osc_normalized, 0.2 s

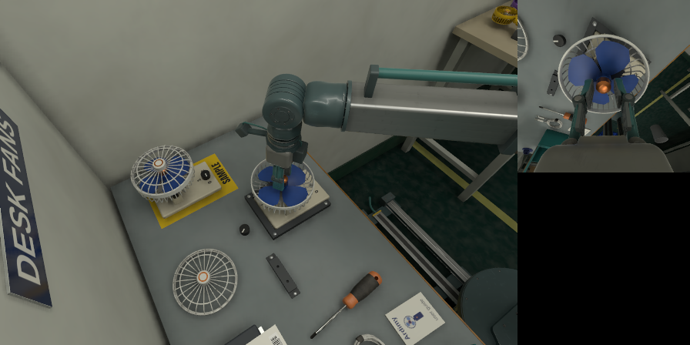R 660 659 936, 0 0 -100, 56 -83 0, 34. Base. Camera 340 892 1518, 51 -27 -82, -52 -85 -4

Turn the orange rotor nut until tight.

[0.000, 0.000, 0.000, 0.000, 0.000, -0.146, 1.00, 0.000, 0.000, 0.000]
